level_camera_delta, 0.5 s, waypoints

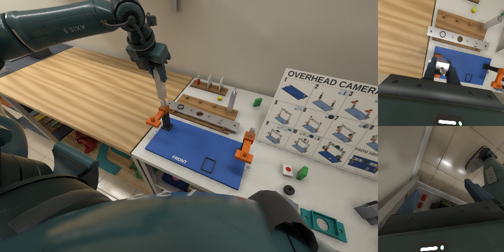R 366 898 -136, 1 100 0, -97 1 -26, 110. L -99 280 468, 16 94 31, 90 -1 -43, 24. Base. Head 26 49. Camera 1328, 0 75 66, 100 0 0

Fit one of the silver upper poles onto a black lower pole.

R500500500500500500500 L499519502500500501476
